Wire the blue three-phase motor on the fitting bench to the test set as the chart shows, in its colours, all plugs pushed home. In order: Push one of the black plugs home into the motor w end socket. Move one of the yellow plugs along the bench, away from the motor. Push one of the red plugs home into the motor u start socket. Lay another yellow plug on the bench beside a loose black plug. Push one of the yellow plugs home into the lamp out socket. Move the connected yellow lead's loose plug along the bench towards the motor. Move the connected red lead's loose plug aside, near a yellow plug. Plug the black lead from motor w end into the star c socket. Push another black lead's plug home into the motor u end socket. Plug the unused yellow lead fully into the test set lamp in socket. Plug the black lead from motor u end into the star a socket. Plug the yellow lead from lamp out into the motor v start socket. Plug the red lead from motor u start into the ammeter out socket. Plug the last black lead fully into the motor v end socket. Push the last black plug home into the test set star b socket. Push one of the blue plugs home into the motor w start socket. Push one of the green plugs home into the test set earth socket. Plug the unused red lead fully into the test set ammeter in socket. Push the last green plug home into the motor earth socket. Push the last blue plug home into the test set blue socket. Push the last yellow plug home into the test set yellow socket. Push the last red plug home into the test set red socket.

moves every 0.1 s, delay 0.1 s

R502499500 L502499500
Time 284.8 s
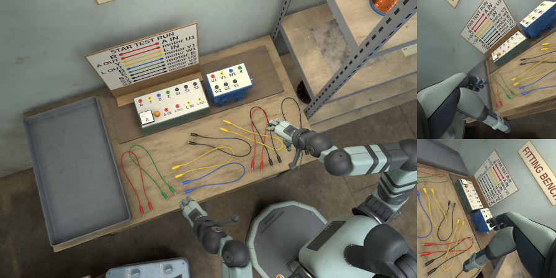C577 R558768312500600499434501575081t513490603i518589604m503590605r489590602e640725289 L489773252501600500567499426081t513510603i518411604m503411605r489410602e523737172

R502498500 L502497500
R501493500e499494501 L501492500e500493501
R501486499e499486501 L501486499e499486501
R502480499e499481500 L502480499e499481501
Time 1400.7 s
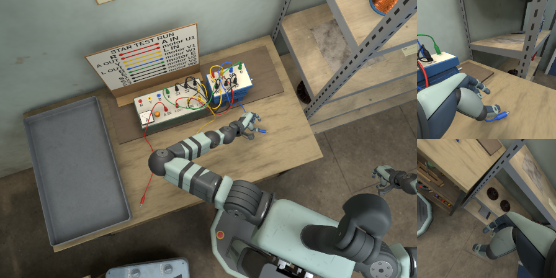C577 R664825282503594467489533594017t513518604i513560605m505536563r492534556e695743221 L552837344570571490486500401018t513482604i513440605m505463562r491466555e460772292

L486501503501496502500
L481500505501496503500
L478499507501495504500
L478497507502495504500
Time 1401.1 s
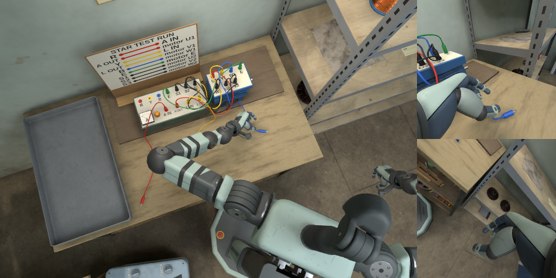C577 R664825282503594467489533594017t513518604i513560605m505536563r492534556e695743221 L547837345568573493490500400018t513482604i513440605m505463562r491466555e460765293

L482496506503497504500e509467519
L489495505503498503500e516466525
L498496503502500501500e522471529
L507496501501502500500e528478531
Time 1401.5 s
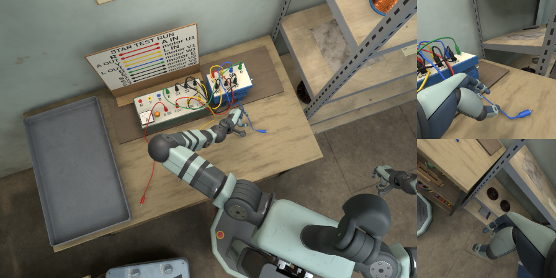C577 R664825282503594467489533594017t513518604i513560605m505536563r492534556e695743221 L539836349564577500496503400018t513482604i513440605m505463562r491466555e464751301

L514498497500503498500e531482532
L519500492499504496500e535490532
L522502489498505496500e534497528
L522503488497505496500e529501522
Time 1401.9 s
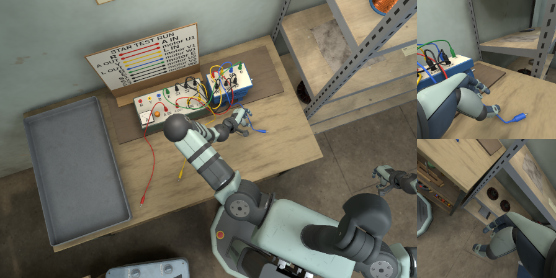C577 R664825282503594467489533594017t513518604i513560605m505536563r492534556e695742221 L544835348566575497492503400018t513482604i513440605m505463562r491466555e477743315

L518502489497504496500e523504516
L512502491498502497500e516504511
L506501495499501498500e509503506
L502500497e504501503
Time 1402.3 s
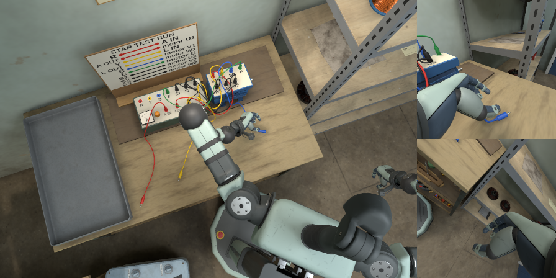C577 R664825282503594467489533594017t513518604i513560605m505536563r492534556e695743221 L552836344569572490486500401018t513482604i513440605m505463562r491466555e487744322

hold
hold
hold
L500499500
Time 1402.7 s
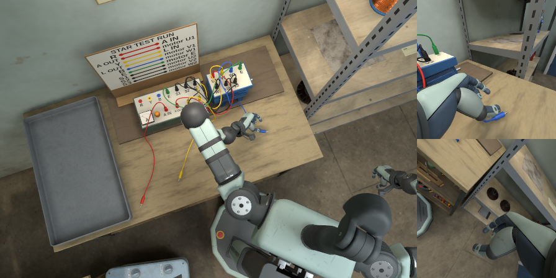C577 R664825282503594467489533594017t513518604i513560605m505536563r492534556e695742221 L553837343570571490486500401018t513482604i513440605m505463562r491466555e488744323

L503499500 B500501502
L506499500500501500500 B499501505
L508500500500502500500 B498502507
L511499500500502500500 B498503509
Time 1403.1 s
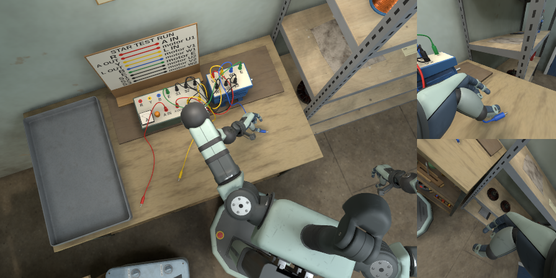C577 R664825283503594467488533594017t513518604i513560605m505536563r492534556e694742222 L553837344570571490486500401018t513482604i513440605m505463562r491466555e488744323

L514499500500503500500 B497504512
L517500501500503500500 B497505514
L520500502500503500500 B496506516
L522499502500503500500 B496506518
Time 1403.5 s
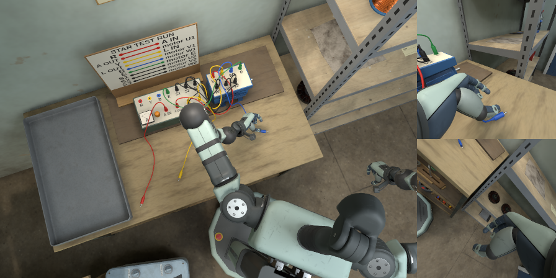C577 R659825286504594467484533593017t513518604i513560605m505536563r492534556e692742226 L553836343570571490486500401018t513482604i513440605m505463562r491466555e487744322

L523499502500504500500 B496506520
L525499502500504499500 B495507521
L527500502500504500500 B495507521
L528499502501505500500 B495507522
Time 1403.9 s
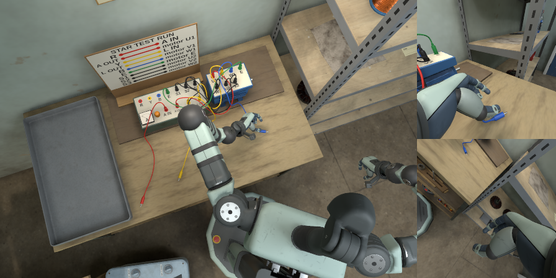C577 R651825291506594467479533592017t513518604i513560605m505536563r492534556e688742233 L553837344570571490486499401018t513482604i513440605m505463562r491466555e486744321

L528499502500505500500 B495507523
L528499502500504500500 B494508524
L528499502500504500500 B495508523
L527499503500505500500 B495507522
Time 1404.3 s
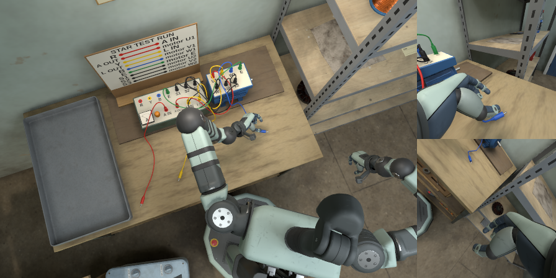C577 R642825296509594468472533590017t513518604i513560605m505536563r492534556e683742240 L553837343570571490486500401018t513482604i513440605m505463562r491466555e485744318

L526499502500505500500 B495507521
L526499502500504500500 B495507521
L524499502501503500500 B496506520
L521499501501503500500 B496506517
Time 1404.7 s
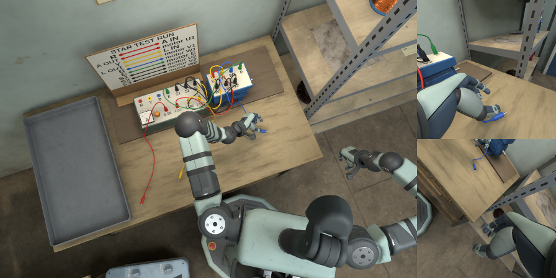C577 R633825300511594469466533588017t513518604i513560605m505536563r492534556e678742248 L553836344570571490486500401018t513482604i513440605m505463562r491466555e484744315

L519499501500503500500 B496506516
L516499501500503500500 B497505514
L513499501500502500500 B497503512
L512500501500502500500 B498503509
